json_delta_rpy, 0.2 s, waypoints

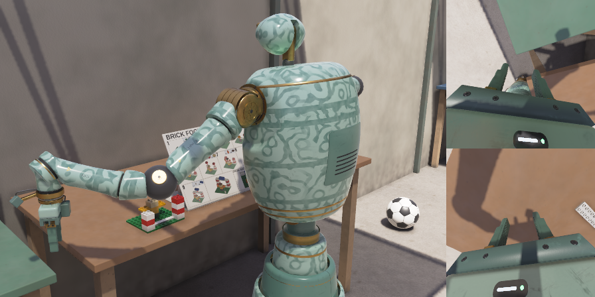R 420 -520 108, -1 0 -100, 56 83 0, 50. L 301 715 107, 0 1 -100, 82 -57 -1, 50. Base. Camera -817 1196 692, 68 -68 -28, -71 -70 -1

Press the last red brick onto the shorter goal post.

{"right": {"position": {"x": -0.3, "y": 0.1, "z": 0.3}}, "left": {"position": {"x": -0.1, "y": 0.2, "z": -0.2}}, "base": {"forward": 8.7, "left": 17.9, "turn_left": -7.2}}
